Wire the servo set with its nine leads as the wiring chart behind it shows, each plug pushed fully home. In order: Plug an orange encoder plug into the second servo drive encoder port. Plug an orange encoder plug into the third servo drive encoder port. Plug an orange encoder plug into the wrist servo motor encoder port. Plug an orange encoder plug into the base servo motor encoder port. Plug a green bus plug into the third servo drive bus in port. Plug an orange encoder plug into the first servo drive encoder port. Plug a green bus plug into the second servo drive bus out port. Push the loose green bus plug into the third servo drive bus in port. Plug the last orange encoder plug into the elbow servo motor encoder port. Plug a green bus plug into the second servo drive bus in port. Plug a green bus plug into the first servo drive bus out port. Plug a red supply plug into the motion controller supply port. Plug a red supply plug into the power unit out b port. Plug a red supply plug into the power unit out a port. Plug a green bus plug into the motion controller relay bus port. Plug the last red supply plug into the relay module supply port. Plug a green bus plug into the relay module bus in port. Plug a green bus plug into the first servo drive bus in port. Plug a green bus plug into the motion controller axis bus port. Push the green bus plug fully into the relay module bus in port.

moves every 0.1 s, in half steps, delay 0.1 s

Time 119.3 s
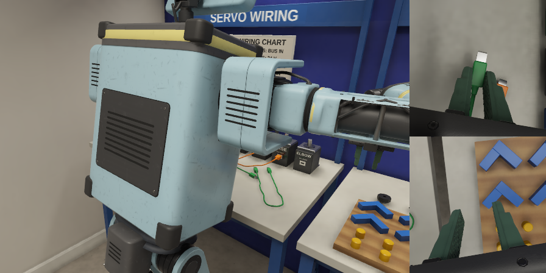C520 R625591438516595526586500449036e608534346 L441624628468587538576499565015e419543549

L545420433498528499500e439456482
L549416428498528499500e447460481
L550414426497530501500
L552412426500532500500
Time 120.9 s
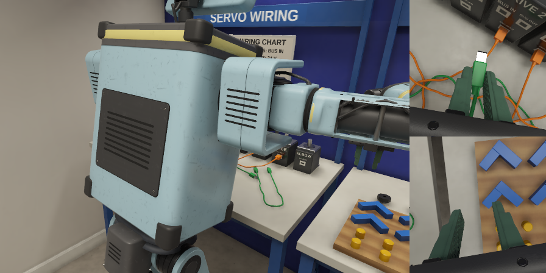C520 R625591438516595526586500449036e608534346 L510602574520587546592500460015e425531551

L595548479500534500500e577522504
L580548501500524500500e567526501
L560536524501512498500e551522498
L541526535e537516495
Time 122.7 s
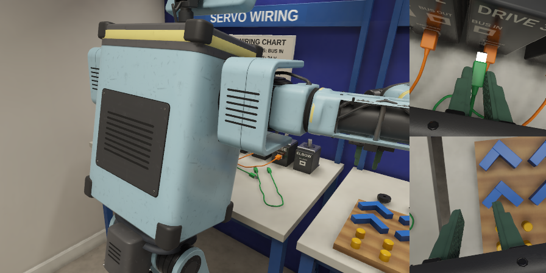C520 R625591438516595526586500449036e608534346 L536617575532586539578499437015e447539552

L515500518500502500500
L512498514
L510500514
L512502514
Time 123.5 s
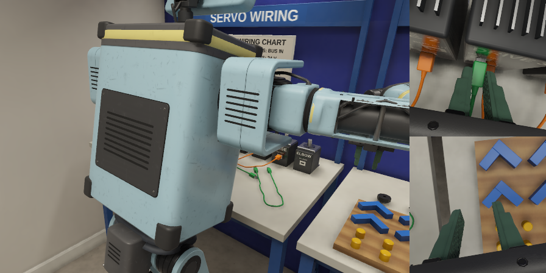C520 R625591438516595526586500449036e608534346 L541617581532587537576499435015e453540551

hold
L504502508e500494500
L500502500
L498502499
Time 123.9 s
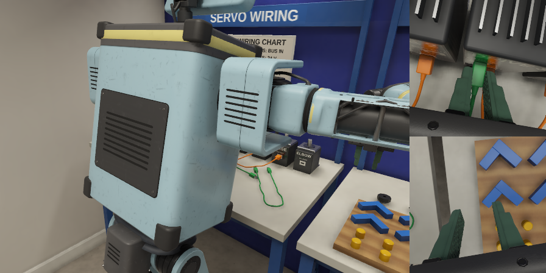C520 R625591437516595526586500449036e608534346 L542617582532587537576499436015e454540551

hold
hold
L500502500500500500514
L500502500500500500510
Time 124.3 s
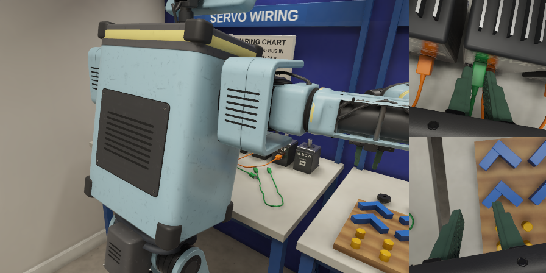C520 R625591438516595526586500449036e608534346 L542617582533587538576499436015e453540551

hold
hold
L496486494
L489464488
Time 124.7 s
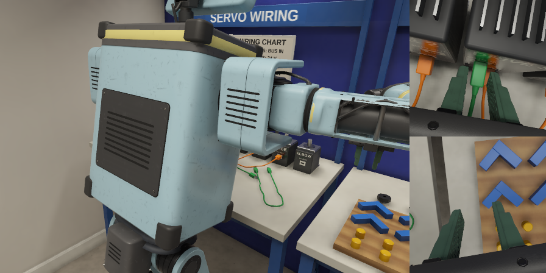C520 R625591438516595526586500449036e608534346 L542617582533587538576499436025e453540551

L476440475500498500500
L459426459
L431440467500484500514e436460504
L401474495499462502500e432476501
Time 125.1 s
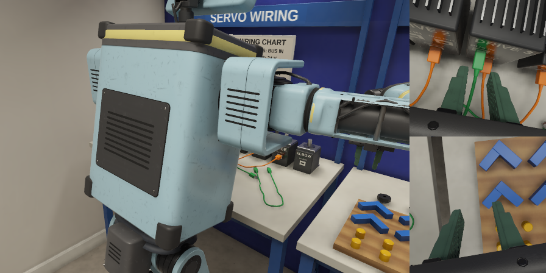C520 R625591438516595526586500449036e608534346 L536606576533587538577499436025e445534552

L383508523497448501500e431500498
L378528538497440501500e438512496
L378536544500438500500e443516494
L381538543502438501500e447518493
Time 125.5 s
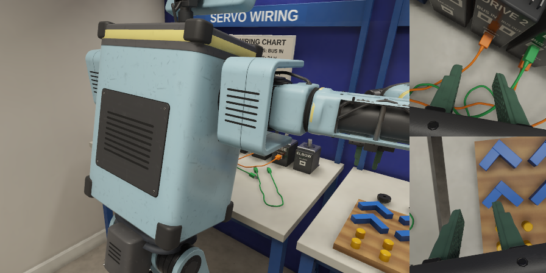C520 R625591438516595526586500449036e608534346 L513605579517587546594499467039e430532552

L381540543501438503500e454518491
L383536542499440502500e459516491
L383534542500440500500e459514491
L382540539499438502500e465516491
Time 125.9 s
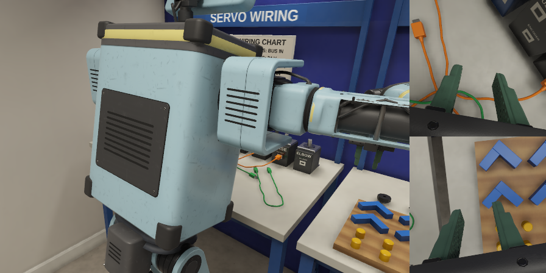C520 R625590438516595526586500449036e608534346 L487613589494587549599499513039e419535550

L391544536499444502500e475518492
L413552533502456501500e487520494
L437564524502472501500e501526498
L472558516500488500500e512524502
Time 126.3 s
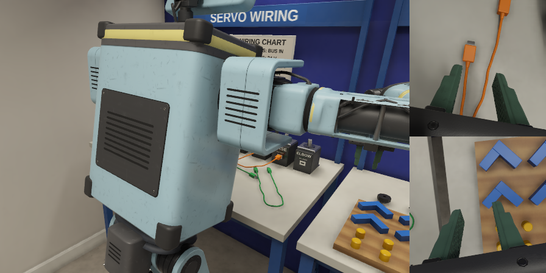C520 R625591438516595526586500449036e608534346 L463623597474587542585500552039e413540548

L491542508
L499520502
hold
hold
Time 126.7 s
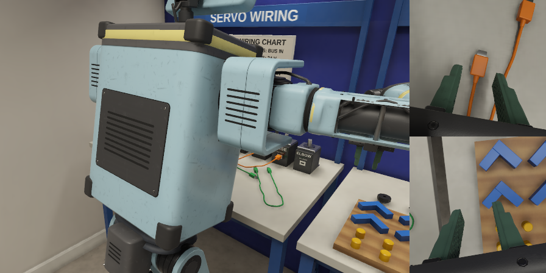C520 R625591438516595526586500449036e608534346 L459632599472587541582500557039e415543549

L500500500
L499510504502502501500
L494524511502506501500
L493534515500506500500
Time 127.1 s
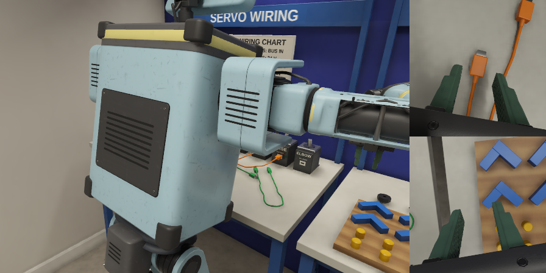C520 R625591438516595526586500449036e608534346 L459633600472587542583499556039e416544549

L494532513500504500500
L496524507
L499514504
hold
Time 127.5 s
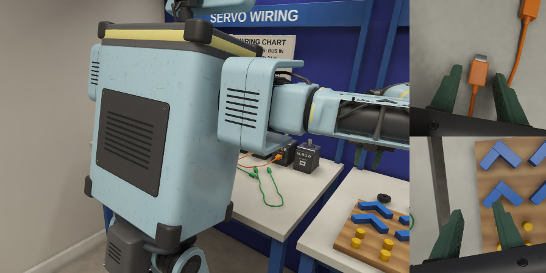C520 R625591438516595526586500449036e608534346 L458640602473587542584500554039e417547549

hold
L501500498500500500461
hold
hold
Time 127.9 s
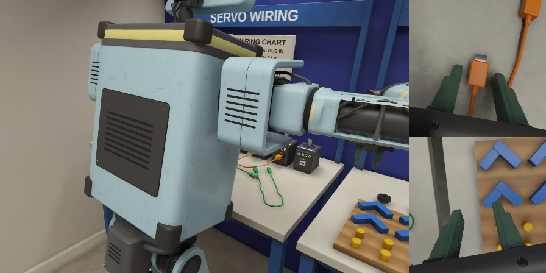C520 R625591438516595526586500449036e608534346 L458641602473587543584499554030e418547549

hold
L500496500
L500480500
L501460498
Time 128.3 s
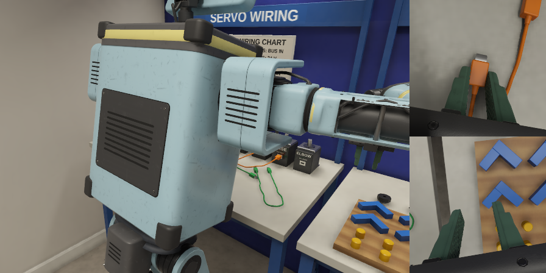C520 R625591438516595526586500449036e608534346 L458640602473587542584500554020e418547549

L504448495e482472498
L504446493e485472499
L504466495
hold
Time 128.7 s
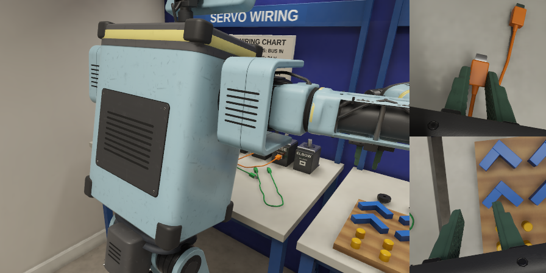C520 R625591438516595526586500449036e608534346 L459629601474586543584499554020e414542548

hold
hold
L514478483500512500500
L528456465500526500500
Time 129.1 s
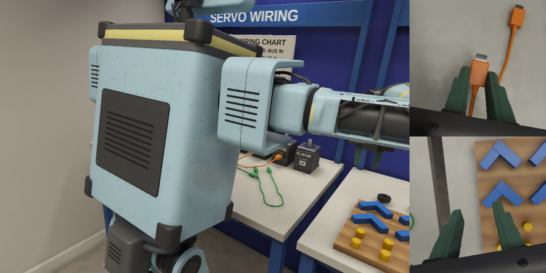C520 R625591438516595526586500449036e608534346 L459628601474587543585500553020e413542548

L542436449502538501500
L553426440502546501500
L561426442502554501500e473472491
L564438452502558501500e482478492
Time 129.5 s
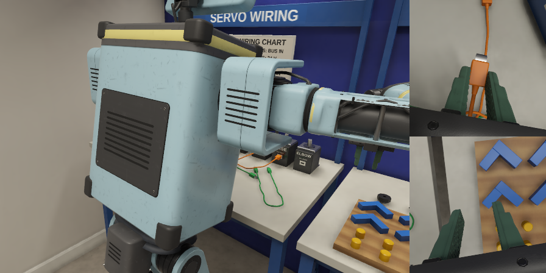C520 R625591438516595526586500449036e608534346 L469613589488586550597499524020e407537546

L566466473502562501500e493490496
L564496498501562498500e500494500
L561530520501562498500e511504506
L559546538503562499500e520510509
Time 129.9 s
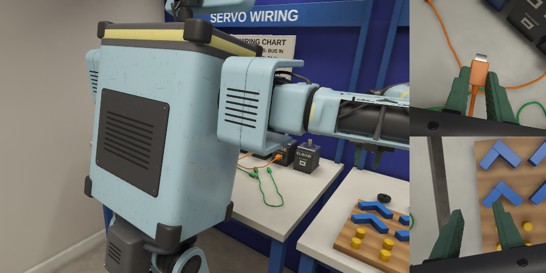C520 R625591438516595526586500449036e608534346 L483608585512585551597499478020e405534545

L558556547503560499500e534514513
L558562548503552497500e547518518
L550562548501534496500e557520519
L540556545501516498500
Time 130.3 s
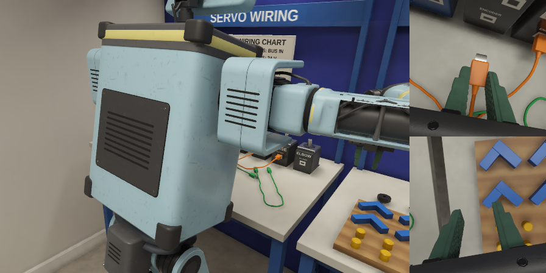C520 R625591438516595526586500449036e608534346 L496621595533584544580500440020e412537548

L531548540
L524540531
L513522519500500500500
hold
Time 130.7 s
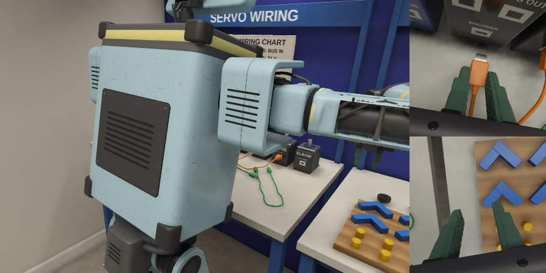C520 R625591438516595526586500449036e608534346 L503630602535584542577499437020e424541551

hold
hold
L503504511
L506506525499502502500
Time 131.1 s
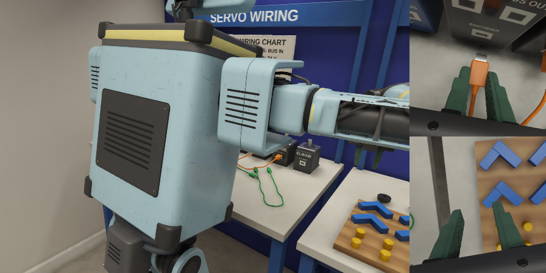C520 R625591438516595526586500449036e608534346 L503631603535584542577499437020e425542551

L511504525
L513500519
L512500514
L510500514
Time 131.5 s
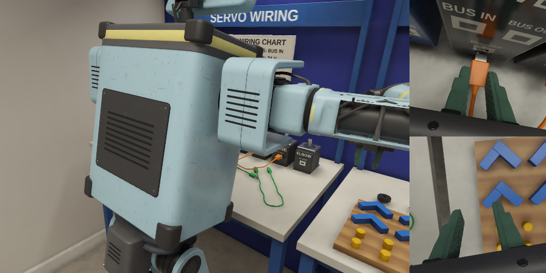C520 R625591438516595526586500449036e608534346 L505631608535584542577500436020e430543552

L509500511
L509498511
L513500517
L518500523
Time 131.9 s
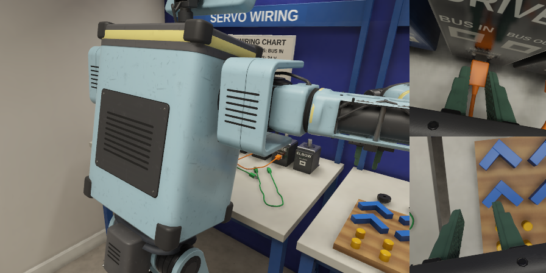C520 R625591437516595526586500449036e608534346 L506631609535585541577500436020e432543552

L514502521
hold
L504502508
L497502501e498494499
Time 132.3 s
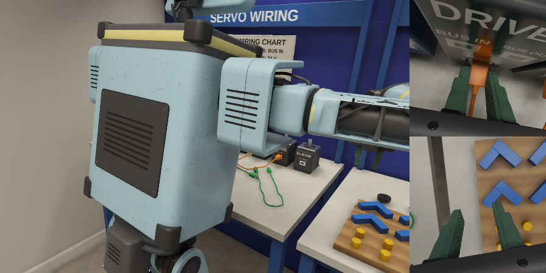C520 R625591437516595526586500449036e608534346 L507631610535585541577500436020e434544552

L498502499
hold
hold
hold
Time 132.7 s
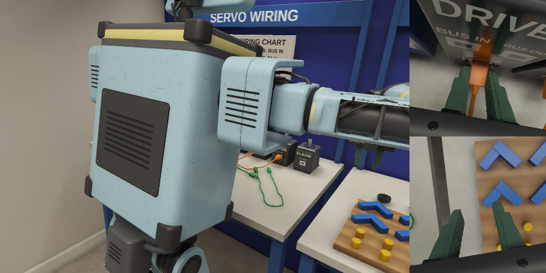C520 R625591438516595526586500448036e608534346 L507631610535584542577500436020e434543552

L500502500500500500515
L498502499500500500510
hold
hold
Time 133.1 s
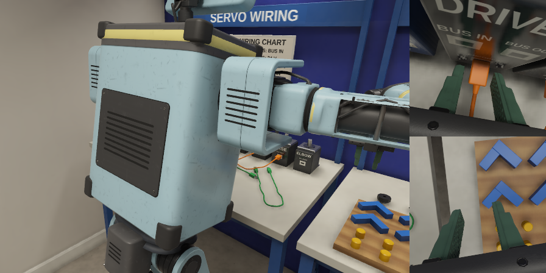C520 R625591438516595526586500449036e608534346 L507631610535584542577500436035e434543552

hold
hold
hold
hold
L500496500
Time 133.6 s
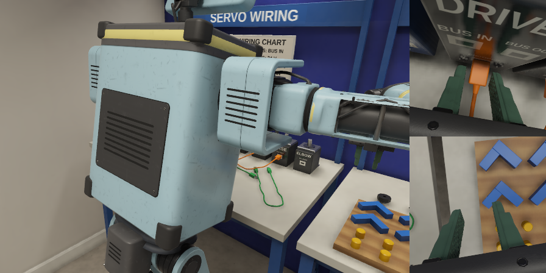C520 R625591438516595526586500449036e608534346 L507631610535584542577500436030e434543552

L494476492
L483450480
L466430463497496501500
L448426447497490501504
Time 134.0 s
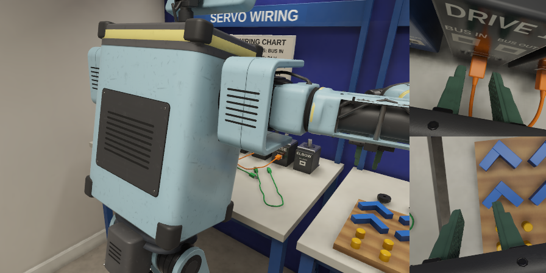C520 R625591438516595526586500449036e608534346 L504624607535584542577500436030e429540552

L429448441497472501500e414470480
L416474443499450502500e427488480
L414494449499438502500e447502483
L416506454497434501500e461508485
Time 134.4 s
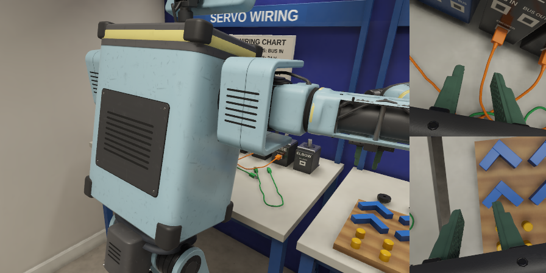C520 R625591438516595526586500449036e608534346 L488614595522585549591500459034e411533548

L415508457498434499500e471506486
L414516455497434501500
L414512453499434502500
L417510452499434502500
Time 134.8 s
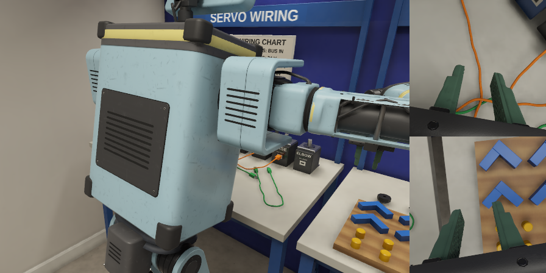C520 R625591438516595526586500449036e608534346 L470616585497585552600499508034e403535545

L417510452497434501500
L417512452497434501500
L416512449497434501500e477502488
L418510448498434499500e473500485
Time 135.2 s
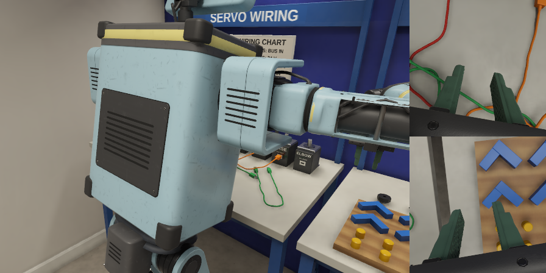C520 R625591438516595526586500449036e608534346 L452618574472586543584500555034e398537542

L420510448498434499500e468502481
L420512448498434499500e467500479
L425528452500442500500e473504481
L435542462500452500500e478510482
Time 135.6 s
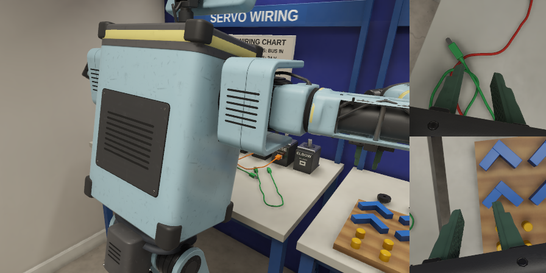C520 R625591438516595526586500449036e608534346 L434621563456587524548499588034e391537538

L456552479498470499500
L480552496
L496534501
L500512500
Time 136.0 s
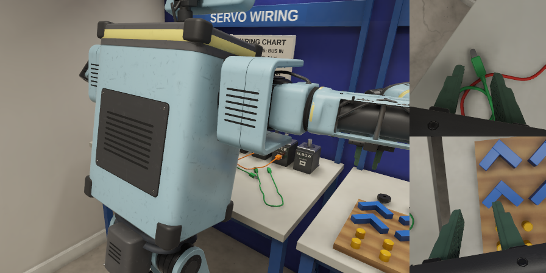C520 R625591438516595526586500449036e608534346 L426632559453587515531500595034e389540536

hold
hold
L496494501497492489492
L491488501494480475500
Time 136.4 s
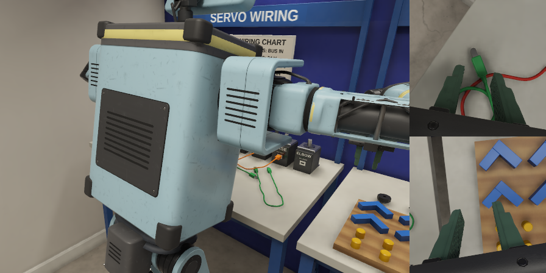C520 R625591438516595526586500449036e608534346 L426632559454588515530500595031e390540536

L485484501492472461500
L484480503492466453500
L484482503495464450500
L484492505499466453500
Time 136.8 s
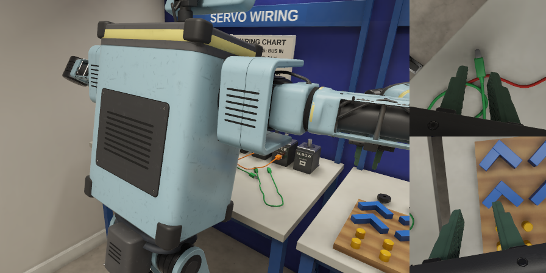C520 R625591438516595526586500449036e608534346 L423628560481598502508500600026e377537526

L484516505500478468500
L487538502501490485500
L494530500
hold
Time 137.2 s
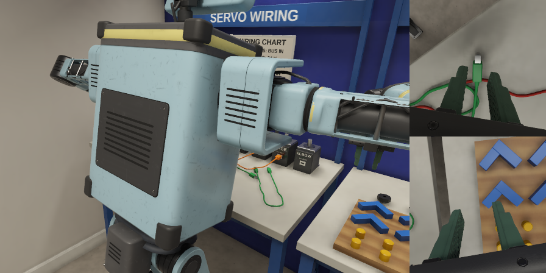C520 R625591438516595526586500449036e608534346 L419633560500600500494500600026e370536517

L500500500
hold
L498504499
L491516495501500498500
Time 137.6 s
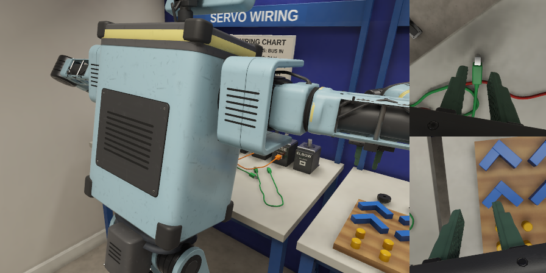C520 R625591438516595526586500449036e608534346 L419633560500600501494499600026e371536517

L484530492
L485534495
L490532497
L496520499
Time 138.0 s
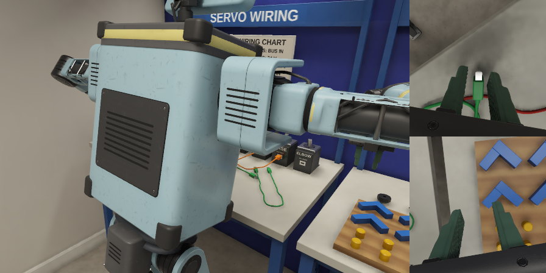C520 R625591438516595526586500449036e608534346 L417639559501600501494499600026e371536518

L500510500
hold
hold
L498500499500498500474
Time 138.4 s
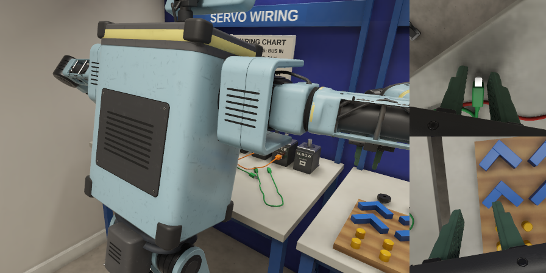C520 R625591438516595526586500449036e608534346 L417642559501600501494499600026e372537519

hold
L500500500
hold
L500496500
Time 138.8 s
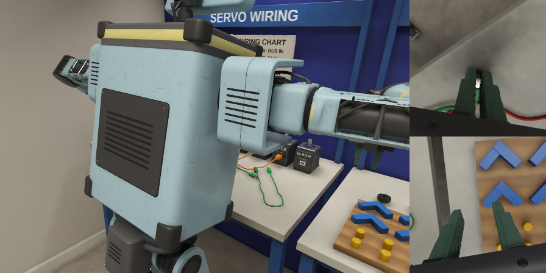C520 R625591438516595526586500449036e608534346 L416642559501600501493499600007e372537519

L502474501
L504448501e480500472
L504422499e473498460
L506408500e475496460
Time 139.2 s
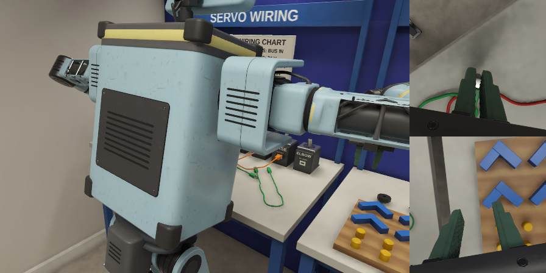C520 R625591438516595526586500449036e608534346 L417634559501600501493499600007e370536516

L506420500e481498468
L504444499
L502472501
hold
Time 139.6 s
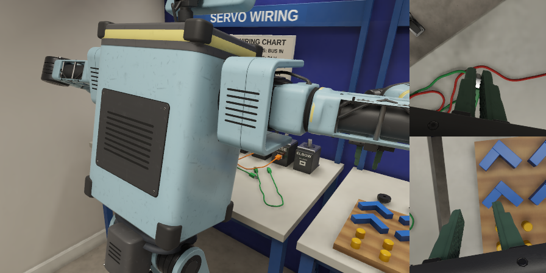C520 R625591438516595526586500449036e608534346 L418618559501600501493499600007e365536509

hold
L500500500
hold
B500503500
B500507500
B500511500
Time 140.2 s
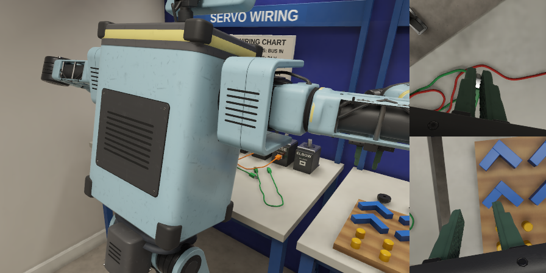C520 R625591438516595526586500449036e607534346 L418618559501600501493499600007e365536509

B500516500
B500521500
B500525500
B500528500
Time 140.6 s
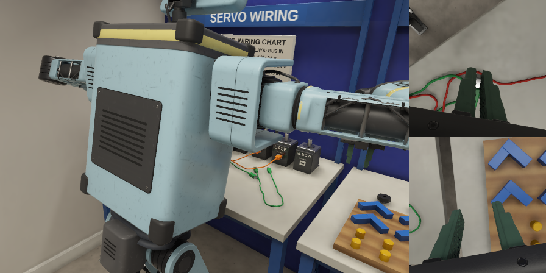C520 R620591442516595526586500449036e602534351 L412618564501600501493499600007e360536513

B500530500
B500532500
B500535500
B500536500
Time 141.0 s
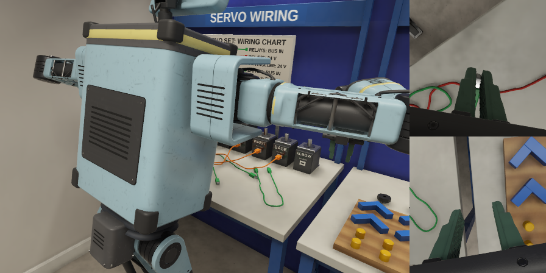C520 R609591451516595526586500449036e592534359 L402618572501600501493499600007e350536521

B499537499
B499537499
B500536500
B500534501
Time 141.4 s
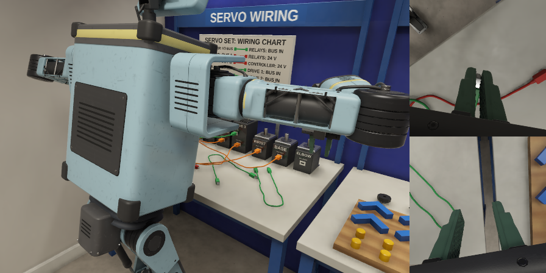C520 R597591461516595526586500448036e579534369 L390618583501600501494499600007e337536532

L497500501499500502500 B500533500
B500531500
B500528500
B500524500
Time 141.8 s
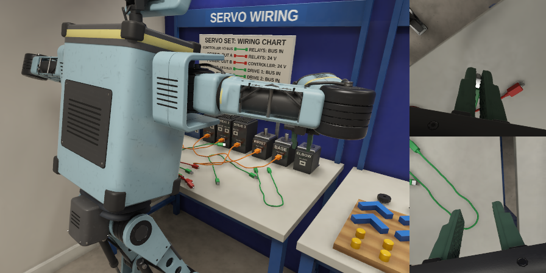C520 R585591470516595526586500448036e568534378 L378618592501600501494499600007e326536541

B500519500
B500515500
B500511500
B500507499
